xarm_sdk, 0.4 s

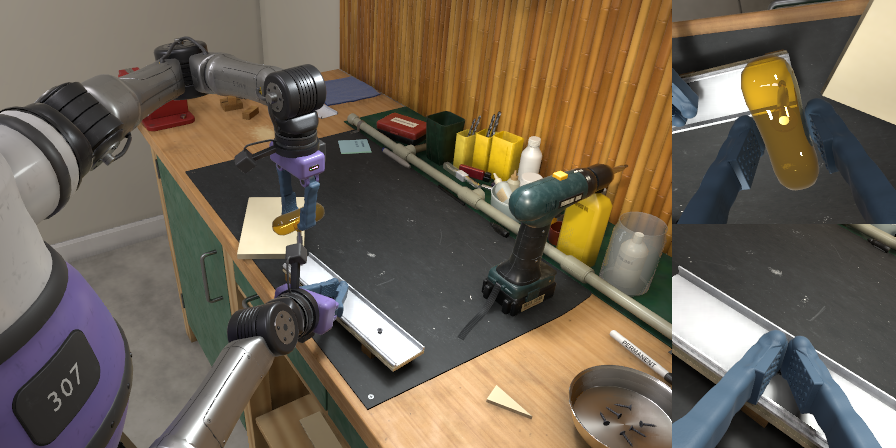R 383 350 906, 22 91 -36, 97 -23 1, 0. L 300 418 993, -2 1 -100, -80 59 2, 31. Camera 571 -353 1513, -22 81 -55, 97 26 0
right.set_servo_cartesian([382.9, 349.7, 905.7, 178.8, -69.1, 77.6])
right.set_gripper_position(0)
left.set_servo_cartesian([300.4, 418.4, 993.2, 179.0, -0.2, -126.4])
left.set_gripper_position(261)

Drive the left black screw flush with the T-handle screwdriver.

right.set_servo_cartesian([384.3, 349.1, 890.9, 180.2, -67.7, 76.0])
left.set_servo_cartesian([302.0, 419.8, 992.3, 179.1, -0.7, -75.0])
left.set_gripper_position(8)
